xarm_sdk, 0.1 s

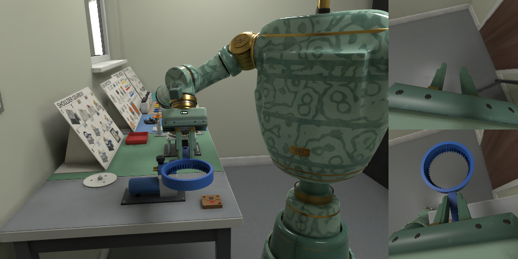R 472 -150 1005, 41 40 -82, 71 -71 1, 17. L 480 348 1036, 55 14 -82, 23 -97 0, 30. Base. Camera 956 312 1268, -72 -64 -28, -66 75 -3
right.set_servo_cartesian([472.2, -150.4, 1004.6, 179.3, -34.5, 45.5])
right.set_gripper_position(132)
left.set_servo_cartesian([480.0, 347.8, 1035.7, -179.9, -34.8, 13.5])
left.set_gripper_position(229)
base.move(0.0, 0.0, 0.0)

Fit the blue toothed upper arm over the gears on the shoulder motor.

right.set_servo_cartesian([471.2, -151.5, 1005.2, 179.3, -34.7, 45.5])
right.set_gripper_position(0)
left.set_servo_cartesian([478.9, 346.8, 1036.7, -179.8, -34.9, 13.5])
base.move(-11.4, -11.4, 0.0)
